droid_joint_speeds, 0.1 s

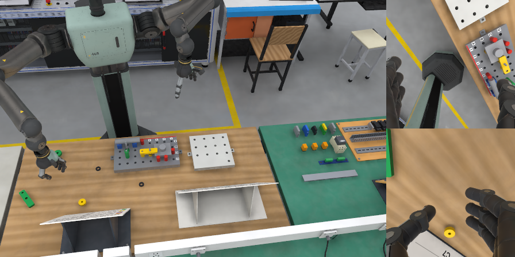R joints 99 47 -116 84 -70 8 -3, 576 -351 130, 0 1 -100, -65 76 0, 41, tips 0 -30 145, 23 29 147, 0 29 147, -23 29 147. L joints 152 59 -135 127 -83 30 -76, 405 329 353, 0 0 -100, 72 -69 0, 126, tips 0 76 145, 23 -74 147, 0 -74 147, -23 -74 147. Torso joints 788. Base. Camera 1479 -16 1379, -60 23 -77, 31 95 4

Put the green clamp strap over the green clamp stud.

[-0.06, 0.25, -0.03, -0.46, 0.06, 0.11, -0.29, 0.66, 0.000, 0.000, 0.000, 0.000, 0.000, 0.000, 0.000, 0.000, 0.000, 0.000, 0.000, 0.000, 0.00, 0.00, 0.00, 0.00, 0.00, 0.00, 0.00, 0.00, 0.000, 0.000, 0.000, 0.000, 0.000, 0.000, 0.000, 0.000, 0.000, 0.000, 0.000, 0.000, 0.000, 0.000, 0.000, 0.00]
